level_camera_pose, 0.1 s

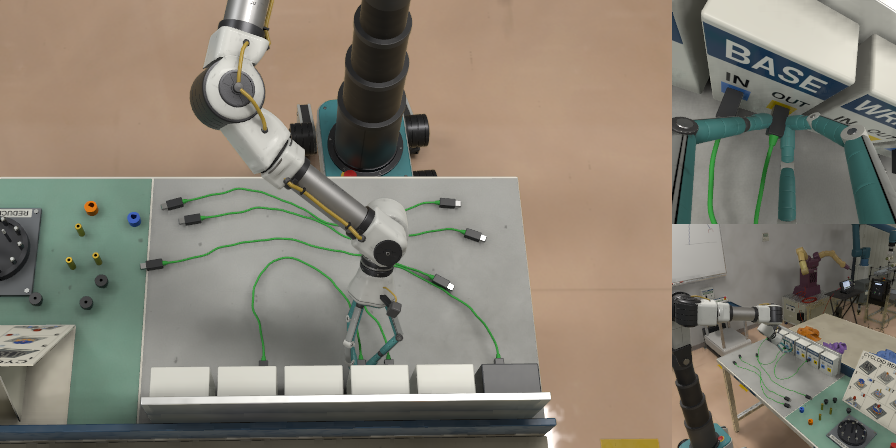R 113 1701 482, -12 77 -63, -99 -3 16, 8, tips 0 -20 197, 7 2 201, 2 3 198. Base. Camera 1753, 4 91 41, 100 -4 0
R528925370488577437401497516008t500500500i500500500m500500500 B500500500

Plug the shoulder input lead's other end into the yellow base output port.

R528925370488577437401498516010t500486500i500502498m490501502
